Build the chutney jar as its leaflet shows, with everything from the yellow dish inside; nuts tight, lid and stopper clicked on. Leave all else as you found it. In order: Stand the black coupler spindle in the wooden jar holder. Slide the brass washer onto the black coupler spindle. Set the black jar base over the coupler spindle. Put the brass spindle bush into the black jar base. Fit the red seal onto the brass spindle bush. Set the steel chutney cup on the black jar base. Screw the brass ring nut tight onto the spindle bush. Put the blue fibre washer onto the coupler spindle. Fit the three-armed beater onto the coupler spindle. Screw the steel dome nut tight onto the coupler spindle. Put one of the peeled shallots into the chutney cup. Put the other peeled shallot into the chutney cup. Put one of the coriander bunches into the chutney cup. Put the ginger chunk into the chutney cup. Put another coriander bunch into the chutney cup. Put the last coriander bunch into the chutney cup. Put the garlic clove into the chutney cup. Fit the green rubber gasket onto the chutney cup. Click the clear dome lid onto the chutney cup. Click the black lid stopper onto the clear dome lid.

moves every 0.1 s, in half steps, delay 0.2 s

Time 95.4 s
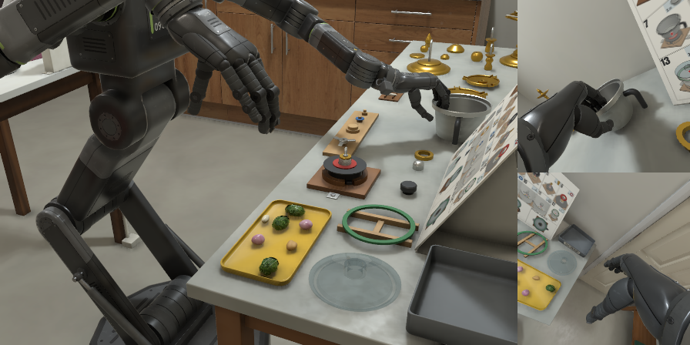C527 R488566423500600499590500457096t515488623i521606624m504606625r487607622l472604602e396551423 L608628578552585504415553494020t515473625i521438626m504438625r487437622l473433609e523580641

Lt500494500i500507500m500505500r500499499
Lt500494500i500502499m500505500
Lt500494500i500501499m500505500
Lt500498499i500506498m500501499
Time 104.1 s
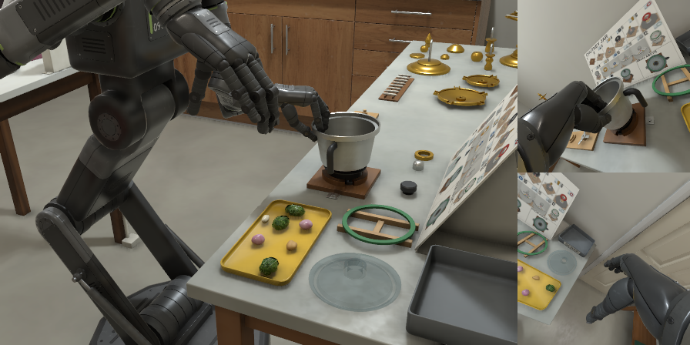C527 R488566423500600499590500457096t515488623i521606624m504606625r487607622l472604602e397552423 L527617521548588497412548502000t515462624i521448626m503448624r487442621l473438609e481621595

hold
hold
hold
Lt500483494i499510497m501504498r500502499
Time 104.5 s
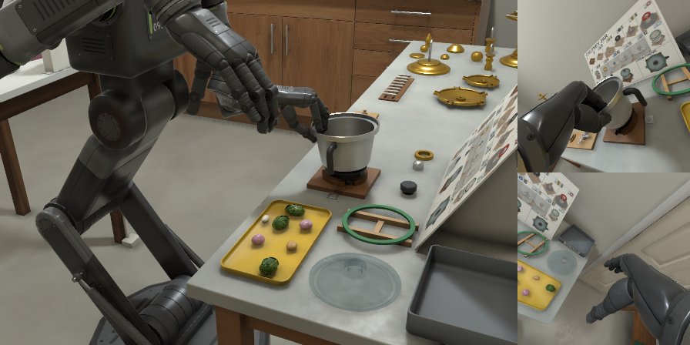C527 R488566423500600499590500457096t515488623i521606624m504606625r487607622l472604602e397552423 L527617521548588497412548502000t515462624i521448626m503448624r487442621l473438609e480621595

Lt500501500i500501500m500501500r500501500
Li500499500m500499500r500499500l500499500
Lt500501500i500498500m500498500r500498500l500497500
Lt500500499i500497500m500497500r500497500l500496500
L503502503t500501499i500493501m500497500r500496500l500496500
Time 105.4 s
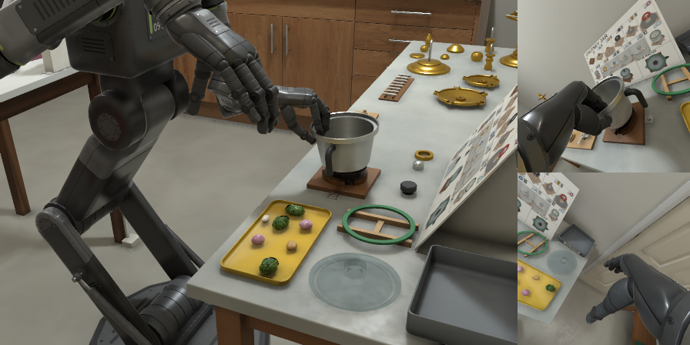C527 R488566423500600499590500457096t515488623i521606624m504606625r487607622l472604602e397552423 L527617521548588497412548502014t515469624i521440627m504441624r487435621l473430609e480621595

Lt500502501i500497501r500495500l500496500
Lr500499500l500499500
Li500502500r500502500l500503500
Ll500504500
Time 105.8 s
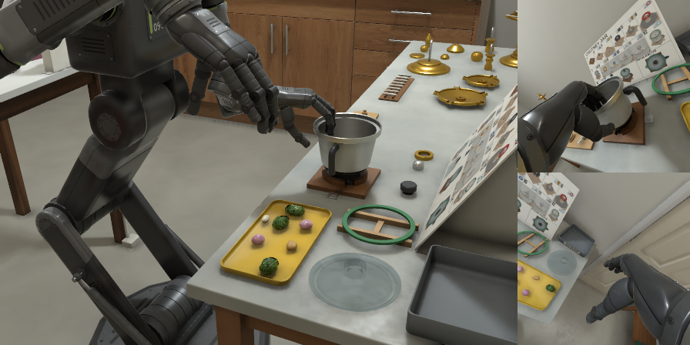C527 R488566423500600499590500457096t515488623i521606624m504606625r487607622l472604602e397552423 L527618521548588497412548502039t515480624i521426626m504427625r487424621l473420609e480621595

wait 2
L499482501
L496464501
L494436500500500503500e513492462
L499420504501498504500e521488448
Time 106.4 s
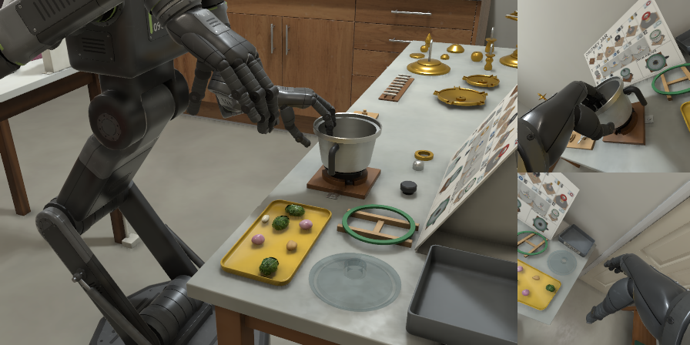C527 R488566423500600499590500457096t515488623i521606624m504606625r487607622l472604602e397552423 L527615521548588497412548502038t515480624i521427625m504427625r487426622l473424609e480620594

L528418514501494507500e533482445
L561434527501488513500e552474456
L592458538503486517500e562472477
L609478544503486517500e558474493
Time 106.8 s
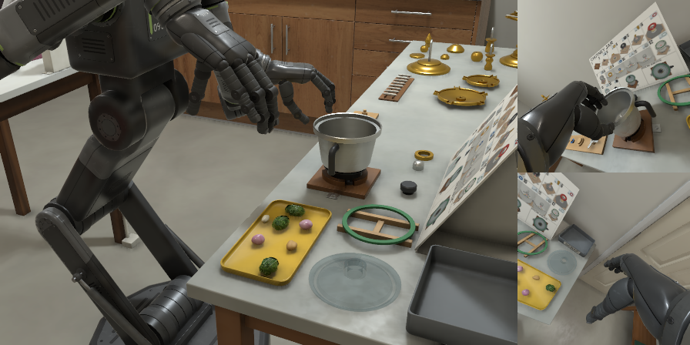C527 R488566423500600499590500457096t515488623i521606624m504606625r487607622l472604602e397552423 L529601523545589499411545500038t515480624i521427625m504427625r487426622l473424609e487617584

L615498547501486518500e548480503
L613508548501486518500e548480508
L612520547501486518500e551478517
L610526545501486516500e548478520
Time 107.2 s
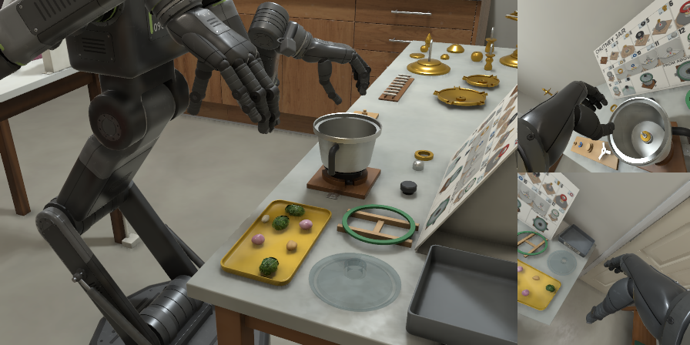C527 R488566423500600499590500457096t515488623i521606624m504606625r487607622l472604602e397552423 L550598531532595504406532491038t515480624i521427625m504427625r487426622l473424609e498612584

L607536545500486517500
L605544545500486517500
L599554542499486516500
L593562540499486516500
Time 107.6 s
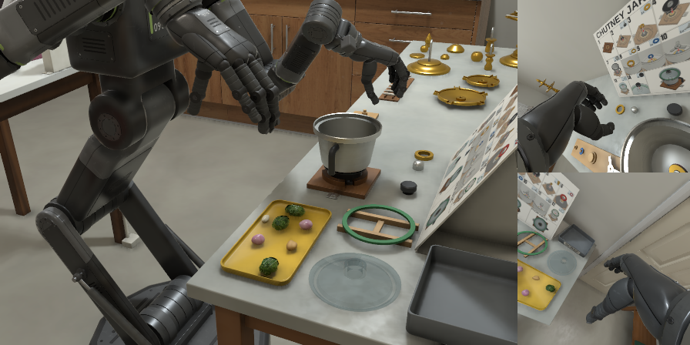C527 R488566423500600499590500457096t515488623i521606624m504606625r487607622l472604602e397552423 L572604540519598508404520482038t515480624i521427625m504427625r487426622l473424609e507608587

L582576537499486516500e525484508
L571584531499488516500e534478523
L548582523499488513500e534480531
L528570514499490510500e530482530
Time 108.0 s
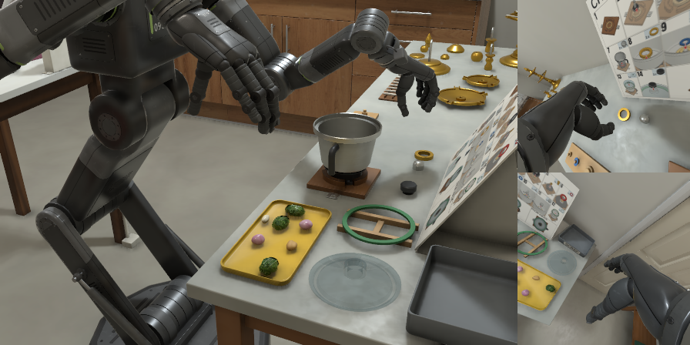C527 R488566423500600499590500457096t515488623i521606624m504606625r487607622l472604602e397552423 L589618548506600508404508473038t515480624i521427625m504427625r487426622l473424609e513604589

L510552507497494506500e516490521
L504532504e507494516
L500514503
hold
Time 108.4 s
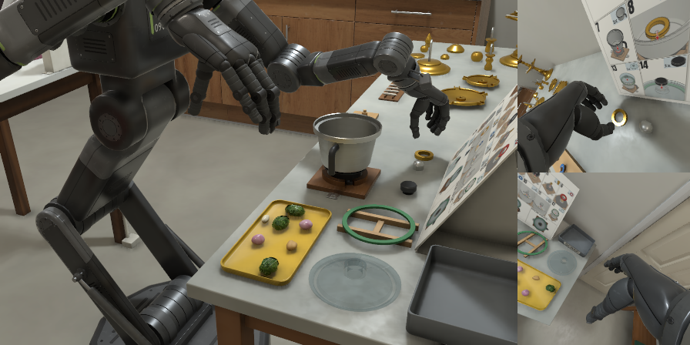C527 R488566423500600500590500457096t515488623i521606624m504606625r487607622l472604602e396551423 L594630550499600507405501468038t515480624i521427625m504427625r487426622l473424609e517601594

L500500503500500500500
L500498503
hold
Lt500501500i500498500m500501500
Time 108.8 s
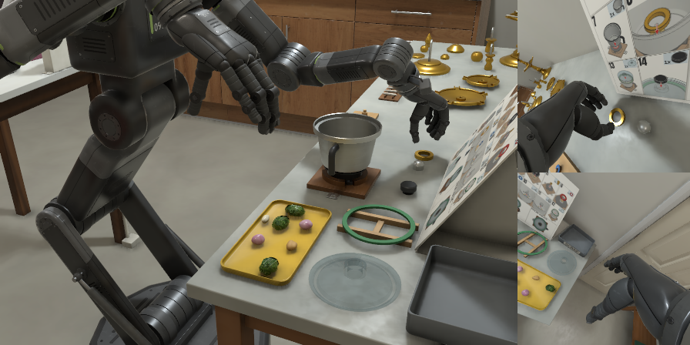C527 R488566423500600500590500457096t515488623i521606624m504606625r487607622l472604602e396552423 L594632550499600507405501468038t515480624i521427625m504427625r487426622l473424609e517601594

Lt500508501i499490502m501510495r500506498l500502500
Lt500519501i497479501m501522479r501519487l502515496
Lt500527499i495474499m502527460r502531468l506533480
Lt500525498i495478497m502519456r502527454l506534462
Lm501507471r502515462l504520457
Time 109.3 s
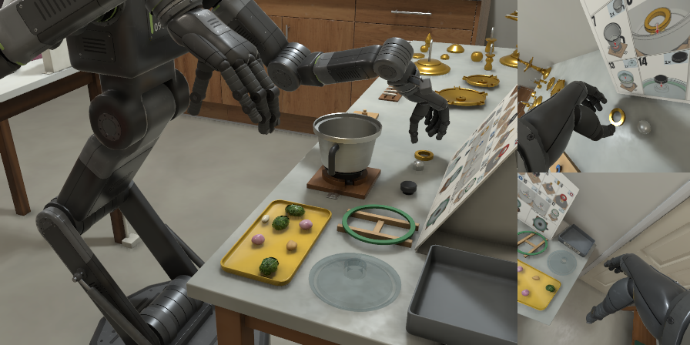C527 R488566423500600500590500457096t515488623i521606624m504606625r487607622l472604602e396552423 L594632550499600507405501468049t515492626i519412627m504444612r488440614l474433607e517601594

Li499495498m500502490r501503480l501506473
Lm500500497l500500487
Lr500499495
Lr500500498
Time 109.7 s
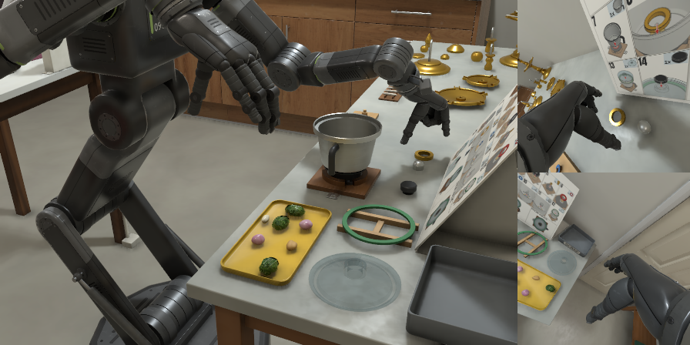C527 R488566423500600500590500457096t515488623i521606624m504606625r487607622l472604602e396552423 L594632550499600507405501468070t515512623i515397625m506457576r490461571l479462563e517601594

Li500497499r500500498
Lr500500498l500499499
Lr500500498
hold
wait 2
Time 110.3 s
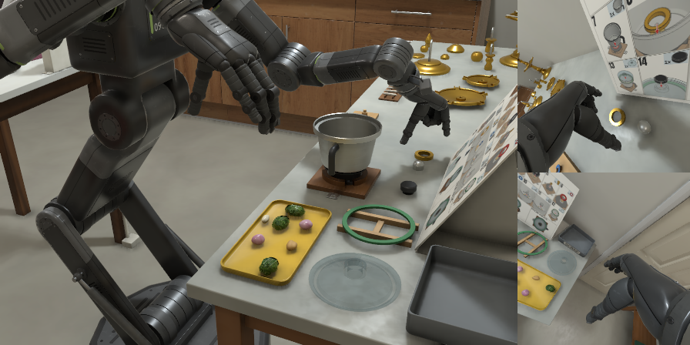C527 R488566423500600500590500457096t515488623i521606624m504606625r487607622l472604602e396552423 L594632550499600507405501468071t515512623i515396624m506456575r490460566l478461559e517601594

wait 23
L499506501t500491501i500504501
L499516501t500486501i500510501
L497530503t500485501i500512501
L497536503t500487500i500509499
L497536503t500494500i500509499
L499530501t500494500i500504500
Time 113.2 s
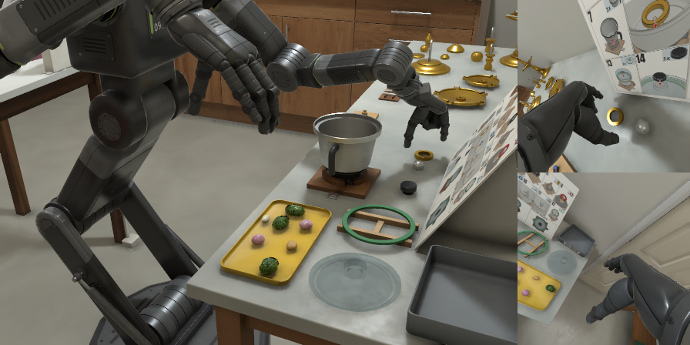C527 R488566423500600500590500457096t515488623i521606624m504606625r487607622l472604602e396552423 L594635550499600507405501468053t515499624i515406626m506456575r490460566l478461559e516602594

L500522503i500506500
L500514503t500490500i500507500m500500499r500499499
Lt500499500i500502500r500499500
Lt500493500i500507500r500500499
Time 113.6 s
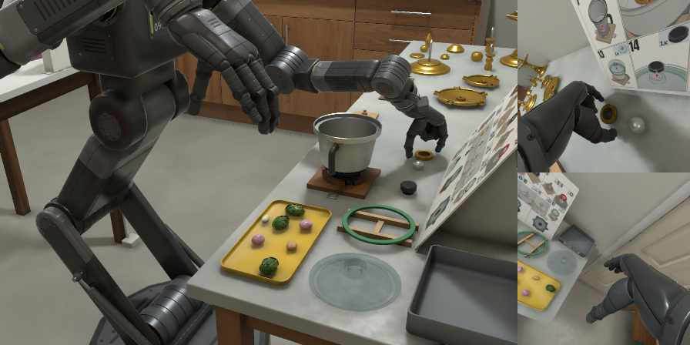C527 R488566423500600500590500457096t515488623i521606624m504606625r487607622l472604602e396552423 L594642550499600507405501468041t515491624i515414625m506456575r490460566l478461559e515603594

Lt500501500i500499500r500500501
Li500499500
hold
Lt500502500
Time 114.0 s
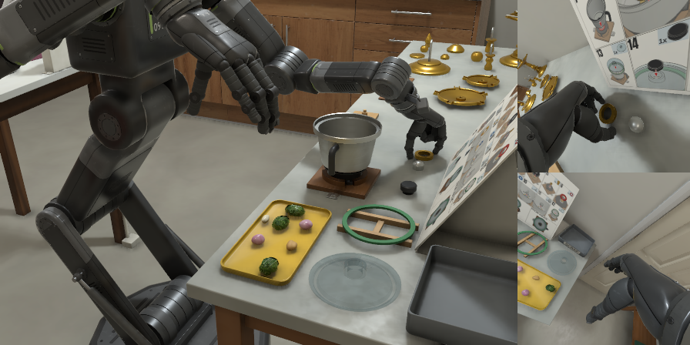C527 R488566423500600500590500457096t515488623i521606624m504606625r487607622l472604602e396552423 L594642550498600507405501468036t515489624i515420625m506456574r490460566l478461559e514603594

hold
Lt500495500i500506500
Lt500489500i500512500
Lt500488500i500512500
Lt500489500i500505500
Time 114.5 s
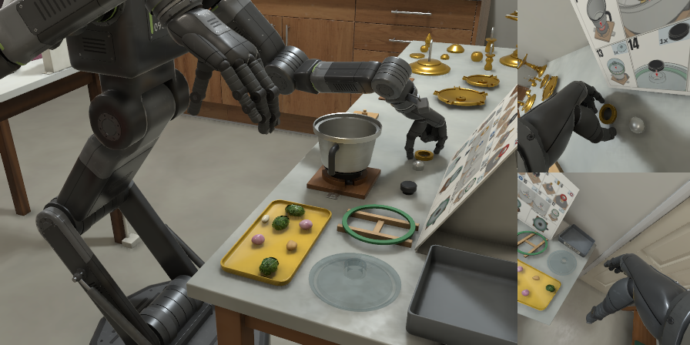C527 R488566423500600500590500457096t515488623i521606624m504606625r487607622l472604602e397552423 L594642550498600507405501468036t515489624i515420625m506456574r490460567l478461559e514603594

Lt500498500i500503500r500500499
Lt501495499i501507499m500500498r500500497l500500498
Lt501494498i501509498m500500497l501500497
Lt501490498i501510498m500500497r500500497
Lt501490499m500500497r500500497l501499497
Lm500500497r500500497
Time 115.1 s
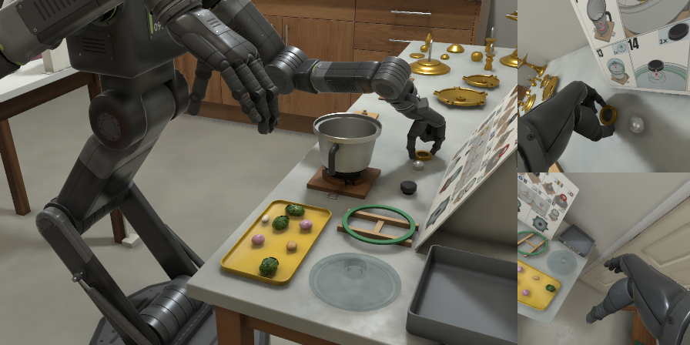C527 R488566423500600499590500457096t515488623i521606624m504606625r487607622l472604602e397552423 L594642550499600507405501468025t515483624i515429625m506456571r490460564l479461557e514603594

Lm500500497r500500497l500500498
L500498503m500500497r500500497l500500498
L500488503
L499468501500502500500m500500497r500499497l500499498
